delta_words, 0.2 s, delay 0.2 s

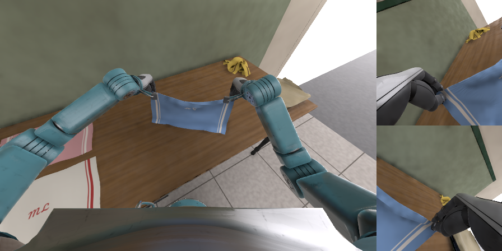R 199 391 429, 2 97 26, 7 -26 96, 0, tips 15 38 124, 22 49 125, 4 46 124. L -167 391 452, 2 97 25, -6 25 -96, 0, tips 18 -45 121, 23 -56 125, 6 -52 124. Base. Head 0 55. Camera 1368, 0 82 57, 100 0 0

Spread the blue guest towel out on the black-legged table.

R up 1 near 1 tipaway 0t505538479i496474485m501490493 L up 1 near 1 tipaway 0 open 1t502473485i496526487m499510495 B498500500
